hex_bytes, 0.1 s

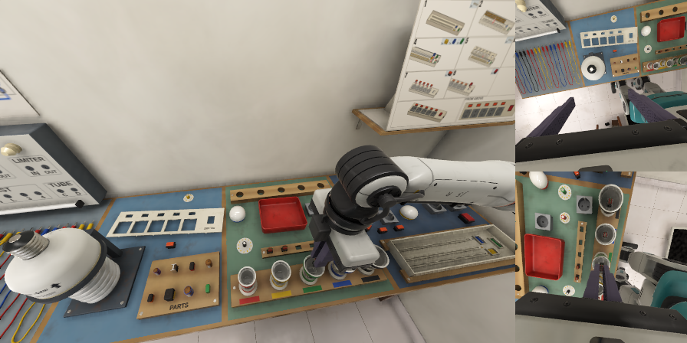R 138 413 157, 0 100 0, 14 0 -99, 9. L -368 99 79, 0 100 0, 99 0 10, 128. Base. Head -6 43. Camera 549, 0 68 73, 100 0 0

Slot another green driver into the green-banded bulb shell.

7F87FA878800800800FFF800800800800800800000800800800800800
